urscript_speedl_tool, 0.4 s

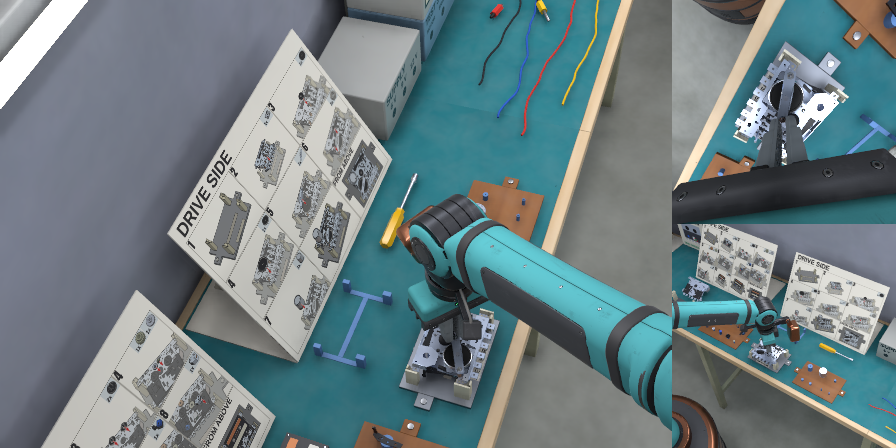R 44 1168 705, 0 100 0, -90 0 -44, 7. Camera 2014, -8 79 61, 99 10 0

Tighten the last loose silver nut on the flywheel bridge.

speedl(in_tool([0.006, -0.016, 0.000, 0.00, 0.01, 2.11]), a=5)
rq_move(245)
